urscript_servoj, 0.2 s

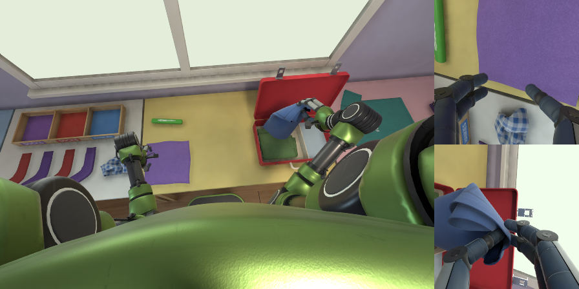R joints 44 -5 128 22 -111 -54, 464 -386 375, 84 29 -45, 43 15 89, 0, tips 0 -11 142, 12 5 146, -12 4 146. L joints 18 -9 97 -6 -107 -19, 396 319 103, 34 0 -94, -94 0 -34, 54, tips 0 36 145, 12 -35 146, -12 -35 147. Torso joints 761. Base. Head -6 69. Camera 88 -6 1001, 36 -3 -93, -10 -100 0
servoj([0.7757, -0.0853, 2.2285, 0.3841, -1.9291, -0.9346]) # right
rq_move(255) # right
set_thumb([0.000, -0.011, 0.142]) # right
set_index([0.012, 0.005, 0.146]) # right
set_middle([-0.012, 0.004, 0.146]) # right
servoj([0.3136, -0.1561, 1.6916, -0.1098, -1.8652, -0.3300]) # left
rq_move(145) # left
set_thumb([0.000, 0.036, 0.145]) # left
set_index([0.012, -0.035, 0.146]) # left
set_middle([-0.012, -0.035, 0.147]) # left
set_torso([0.761])
set_base([0.000, 0.000, 0.0000])
set_head([-0.0979, 1.2010])

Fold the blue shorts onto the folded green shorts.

servoj([0.7720, -0.0759, 2.1842, 0.3586, -1.9244, -0.9938]) # right
set_thumb([0.000, 0.004, 0.135]) # right
set_index([0.012, -0.011, 0.137]) # right
set_middle([-0.012, -0.011, 0.137]) # right
set_head([-0.0959, 1.2001])
